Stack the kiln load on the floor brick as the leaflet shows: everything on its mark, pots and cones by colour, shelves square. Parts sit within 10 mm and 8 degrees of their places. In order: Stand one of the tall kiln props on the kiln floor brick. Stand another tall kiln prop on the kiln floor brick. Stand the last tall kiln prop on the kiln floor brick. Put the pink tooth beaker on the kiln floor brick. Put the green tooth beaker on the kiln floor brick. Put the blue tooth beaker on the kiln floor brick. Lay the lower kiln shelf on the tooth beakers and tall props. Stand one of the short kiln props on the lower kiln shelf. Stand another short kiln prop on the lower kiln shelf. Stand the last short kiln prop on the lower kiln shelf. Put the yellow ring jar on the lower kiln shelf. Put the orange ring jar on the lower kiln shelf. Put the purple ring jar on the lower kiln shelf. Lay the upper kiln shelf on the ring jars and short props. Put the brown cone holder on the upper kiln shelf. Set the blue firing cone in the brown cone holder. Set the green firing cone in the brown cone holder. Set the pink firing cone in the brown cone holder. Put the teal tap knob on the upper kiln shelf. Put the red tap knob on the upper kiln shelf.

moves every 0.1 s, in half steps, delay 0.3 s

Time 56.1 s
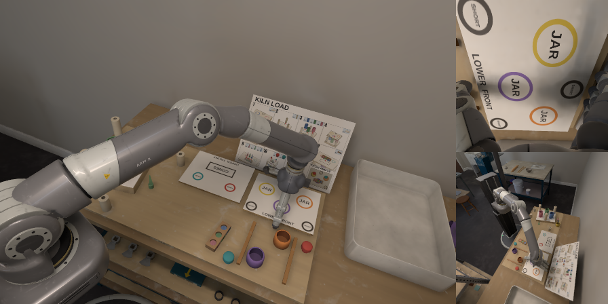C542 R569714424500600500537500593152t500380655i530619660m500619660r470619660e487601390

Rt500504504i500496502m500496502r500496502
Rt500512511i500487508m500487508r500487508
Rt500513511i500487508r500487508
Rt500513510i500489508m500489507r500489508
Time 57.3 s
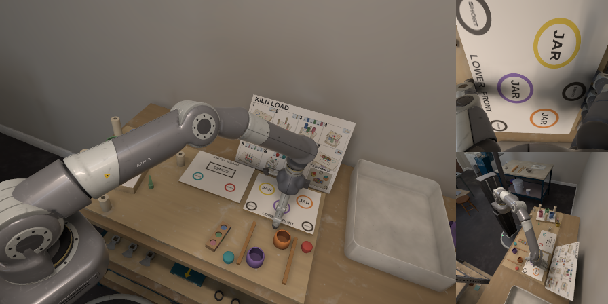C542 R569714424500600499537501593152t500389663i530611664m500611664r470611664e487602391

R500488500
R496470501t500535515i500480510m500480510
R483444505501504499500
R464424509501508499500
R437416516500516500500
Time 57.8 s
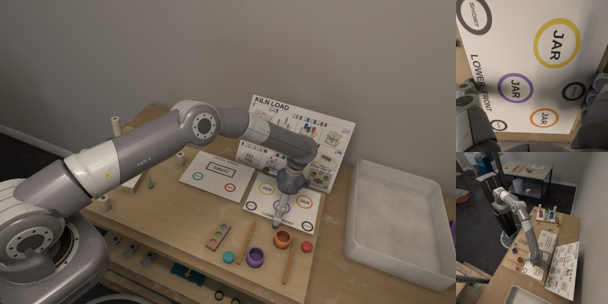C542 R569714424500600499537501593152t500389664i530611664m500611664r470611664e487601391

R412424521500522500500
R393436527500526500500
R385448527499528501500t500534515r500479510e409424529
R383454528499528501500e407436528
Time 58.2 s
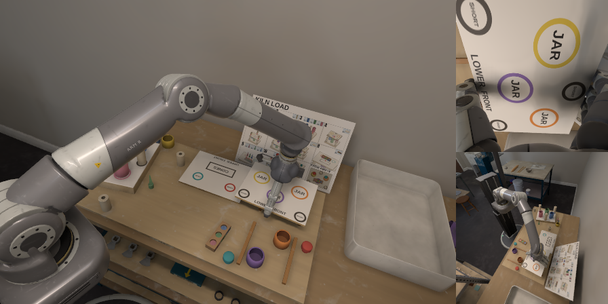C542 R559699427500600500546499589152t500389664i530611664m500611664r470611664e480586393

R382460527499530501500
R379464527499530501500
R379466527499528501500t500533515m500480510
R382466527499528501500
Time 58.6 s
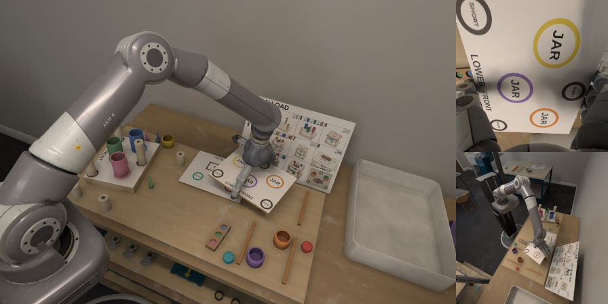C542 R534690433501600501564499577152t500389663i530611665m500611665r470611664e460568399

R381464528499528501500
R381464528499528501500e408470499
R382466527499528501500e408474497
R382466527499528501500e413476490
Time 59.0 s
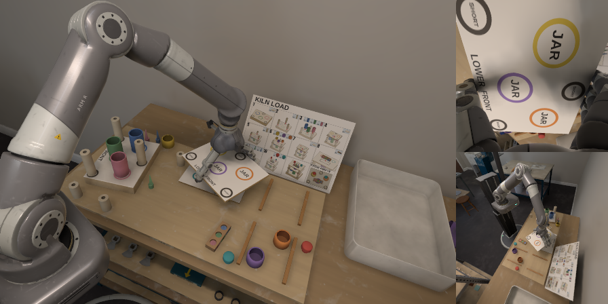C542 R504682440501600501582499558152t500388663i530610665m500610665r470610665e435554400

R382464527500528503500t500533515e415478484
R382464527500528503500e417480480
R381466528499528501500e420482477
R382466527499528501500
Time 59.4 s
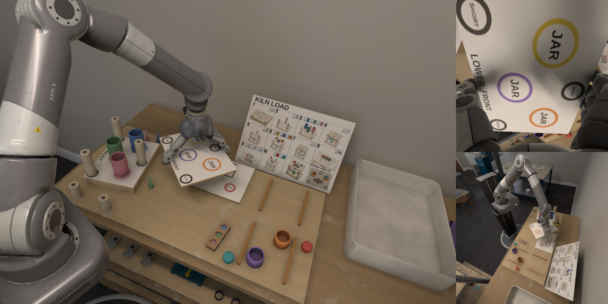C542 R481677446501600500592499540152t500388663i530609665m500610665r470609665e419549399

R382466527500528500500
R382468527500528500500
R379468527499528501500
R381474528499528501500t500532514
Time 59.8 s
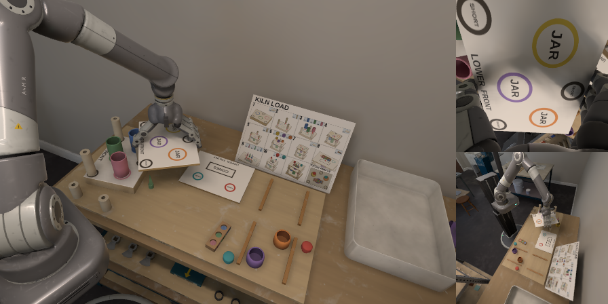C542 R455670452500600501598500518152t500388663i530609665m500609665r470609665e400545394

R382482527499528501500e430514481
R393500524501526501500
R408516522501522501500
R437532513499514501500
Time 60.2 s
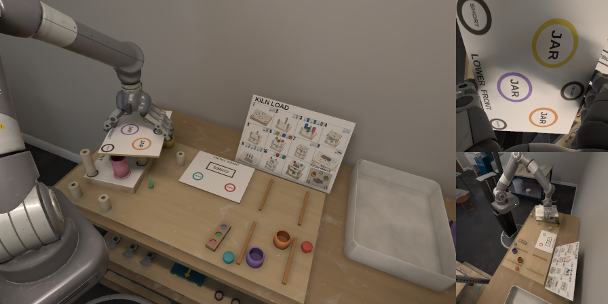C542 R425665459500600500600500492152t500388663i530609666m500609666r470609665e380546387

R469540508500508500500
R491534503501502501500
R500520497
R503504497
